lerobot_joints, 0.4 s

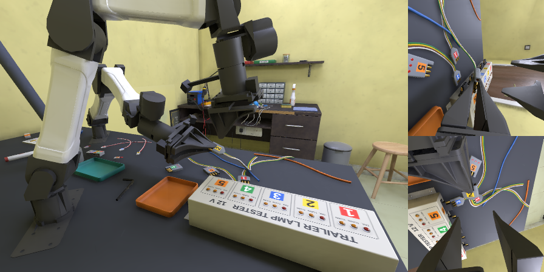R joints -7 21 72 73 85 38, 451 -310 153, 25 5 -97, 68 71 21, 58. L joints 66 55 67 -10 112 -99, 429 -279 99, 68 -64 -35, 4 -45 89, 9. Camera 253 -734 279, 31 91 -30, 95 -33 -2
{"right_j1.pos": -7.5, "right_j2.pos": 21.4, "right_j3.pos": 71.9, "right_j4.pos": 72.8, "right_j5.pos": 85.3, "right_j6.pos": 37.8, "right_grip.pos": 77, "left_j1.pos": 66.1, "left_j2.pos": 55.3, "left_j3.pos": 67.1, "left_j4.pos": -10.0, "left_j5.pos": 111.6, "left_j6.pos": -99.3, "left_grip.pos": 12}

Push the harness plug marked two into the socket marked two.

{"right_j1.pos": -5.7, "right_j2.pos": 28.1, "right_j3.pos": 71.7, "right_j4.pos": 75.3, "right_j5.pos": 84.8, "right_j6.pos": 38.9, "right_grip.pos": 77, "left_j1.pos": 66.1, "left_j2.pos": 55.3, "left_j3.pos": 67.1, "left_j4.pos": -10.0, "left_j5.pos": 111.7, "left_j6.pos": -99.4, "left_grip.pos": 0}
